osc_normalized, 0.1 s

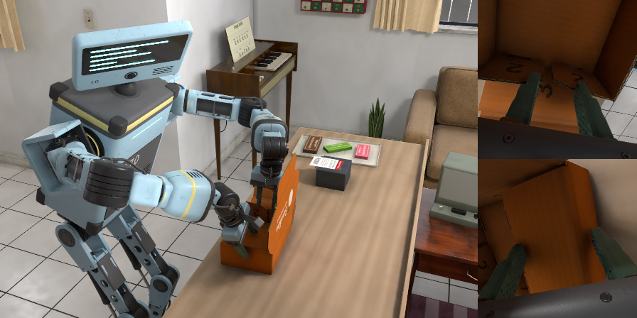R 536 -119 82, 20 39 -90, 5 -92 -39, 73. L 515 88 81, -10 -1 -100, -99 -7 10, 38. Base. Camera 942 -1133 935, -35 81 -47, 92 38 -2

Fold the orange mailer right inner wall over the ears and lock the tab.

[0.007, 0.003, -0.026, -0.102, -0.063, -0.008, -0.24, 0.000, 0.000, 0.000, 0.000, 0.000, 0.000, 0.29, 0.000, 0.000, 0.000]
